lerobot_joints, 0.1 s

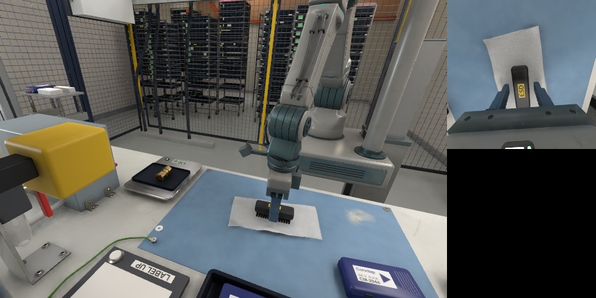R joints -76 37 -1 111 1 31 72, 181 461 30, 0 0 -100, 4 -100 0, 52. Torso joints 545. Camera 167 887 379, 31 -85 -42, -94 -35 2
{"j1.pos": -76.0, "j2.pos": 37.4, "j3.pos": -0.9, "j4.pos": 111.3, "j5.pos": 1.1, "j6.pos": 31.1, "j7.pos": 71.8, "grip.pos": 47, "t1.pos": 545.0}

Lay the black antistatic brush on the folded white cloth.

{"j1.pos": -76.1, "j2.pos": 36.5, "j3.pos": -0.9, "j4.pos": 111.5, "j5.pos": 1.1, "j6.pos": 31.8, "j7.pos": 71.9, "grip.pos": 47, "t1.pos": 545.1}
